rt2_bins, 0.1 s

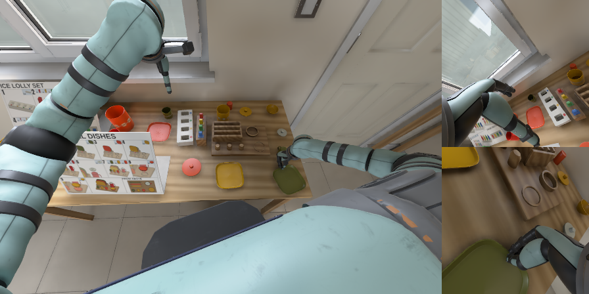R 281 -420 12, -45 0 -89, 89 0 -45, 0, tips 12 34 104, 17 41 105, 3 43 104. L 522 -13 426, 0 0 -100, -100 0 0, 81, tips 13 10 103, 18 -89 104, 3 -89 105. Base. Camera 85 -25 727, 48 -18 -86, -33 -94 2

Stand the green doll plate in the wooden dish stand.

0 128 128 130 128 128 128 254 128 128 128 128 128 128 128 128 128 128 128 128 128 128 128 0 128 128 128 128 128 128 128 128 128 128 128 128
